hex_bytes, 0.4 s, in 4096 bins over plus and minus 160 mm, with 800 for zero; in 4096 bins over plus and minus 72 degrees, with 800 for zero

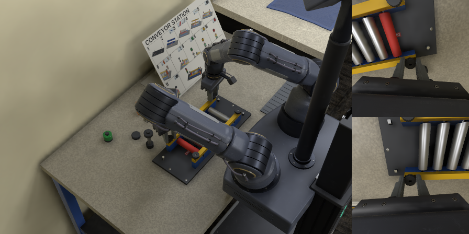R 105 1359 1227, 0 100 0, -59 0 -81, 27. L -66 1360 1019, 0 100 0, -84 0 -54, 24. Base. Camera 1447, -3 77 64, 100 3 0

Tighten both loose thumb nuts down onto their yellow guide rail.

7FE8078018028027ACA478008038007FC7FC7A7A48800800800
